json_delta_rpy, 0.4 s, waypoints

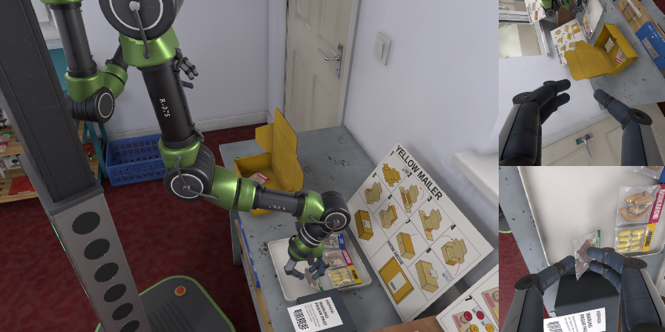R 307 -425 62, 9 -4 -99, 90 -43 10, 17, tips 0 -17 142, 12 16 143, -12 17 144. L 388 235 356, 36 -83 -42, -2 44 -90, 34, tips 0 26 145, 12 -25 147, -12 -25 147. Base. Camera -201 -859 977, 47 62 -63, 79 -62 -3

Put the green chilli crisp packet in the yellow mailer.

{"right": {"position": {"x": 28.2, "y": -13.9, "z": 24.7}, "rotation": {"roll": -1.9, "pitch": -3.3, "yaw": 0.1}, "thumb": {"thumb_x": 0.0, "thumb_y": -1.2, "thumb_z": 2.3}, "index": {"index_x": 0.0, "index_y": 3.7, "index_z": 2.3}, "middle": {"middle_x": 0.0, "middle_y": 1.4, "middle_z": 2.0}}, "left": {"thumb": {"thumb_x": 0.0, "thumb_y": -0.3, "thumb_z": -0.1}, "index": {"index_x": 0.0, "index_y": 0.6, "index_z": -0.2}, "middle": {"middle_x": 0.0, "middle_y": 0.7, "middle_z": -0.6}}}
